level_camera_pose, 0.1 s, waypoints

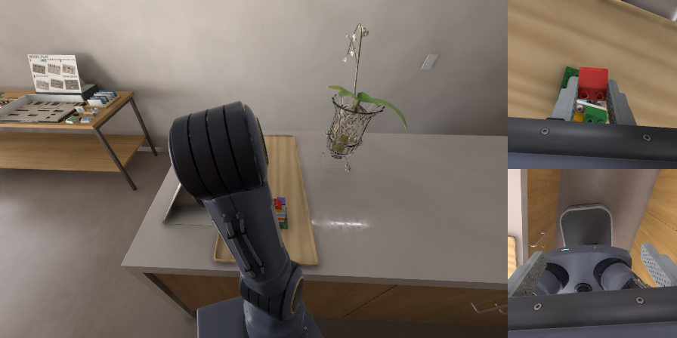R 405 237 -62, 0 100 0, 24 0 -97, 110. L -29 552 421, 0 100 1, -19 -1 98, 30. Base. Head 76 44. Camera 681, 0 70 72, 100 0 0
R601559234500600500524500403110 L493638355500600501481499598030 B500500500 E500500

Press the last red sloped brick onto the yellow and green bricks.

R601559235500600500524500403110 L504632352500600500496500600001 E497499
